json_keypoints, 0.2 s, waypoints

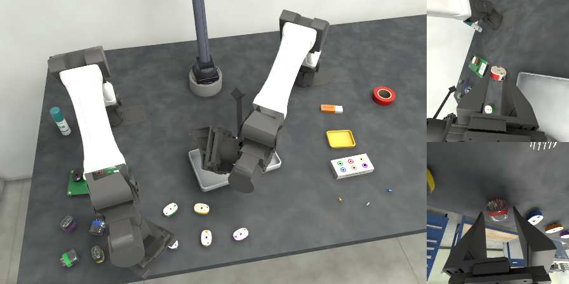R 484 -271 15, 27 19 -94, -62 78 -2, 51. L 264 -87 119, -54 -70 -46, -11 60 -79, 23. Camera 788 -183 820, -56 15 -81, 26 97 -1
{"right": {"points": [451.5, -294.2, 128.5, 505.8, -298.8, 15.8, 461.5, -243.1, 14.6]}, "left": {"points": [329.0, -2.2, 174.4, 261.6, -73.8, 102.3, 266.6, -99.8, 136.5]}}

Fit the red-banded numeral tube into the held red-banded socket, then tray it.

{"right": {"points": [452.5, -294.1, 128.2, 497.0, -286.6, 15.3, 472.1, -255.3, 14.6]}, "left": {"points": [329.1, -2.2, 174.3, 262.4, -76.8, 106.1, 266.2, -96.8, 132.4]}}
